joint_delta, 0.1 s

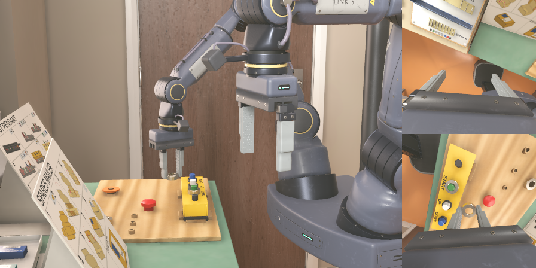R joints 22 15 12 115 -31 50 -88, 381 -304 107, 0 0 -100, 99 14 0, 33. L joints 6 14 -2 74 -19 90 -9, 449 369 317, 0 0 -100, 0 -100 0, 110. Torso joints 486. Base. Camera 841 1131 523, -35 -92 -20, -93 36 0

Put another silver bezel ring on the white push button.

R544467530545495487254468 B500500500
